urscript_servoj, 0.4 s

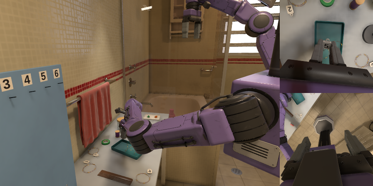R joints 158 1 29 45 55 -157 89, 471 -134 654, 0 0 -100, 0 -100 0, 94. L joints 62 24 114 67 20 89 23, 677 168 102, 37 6 -93, 16 -99 0, 21. Torso joints 774. Base. Camera -67 679 601, 74 -63 -26, -65 -76 -1
servoj([2.7661, 0.0111, 0.5053, 0.7795, 0.9685, -2.7338, 1.5575]) # right
rq_move(0) # right
servoj([1.0833, 0.4199, 1.9819, 1.1683, 0.3489, 1.5565, 0.3970]) # left
rq_move(198) # left
set_torso([0.774])
set_base([0.000, 0.000, 0.0000])

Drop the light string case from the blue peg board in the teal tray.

servoj([1.0757, 0.2980, 1.9842, 0.9243, 0.4092, 1.4768, 0.3260]) # left
rq_move(224) # left
set_base([0.000, 0.000, 0.0005])
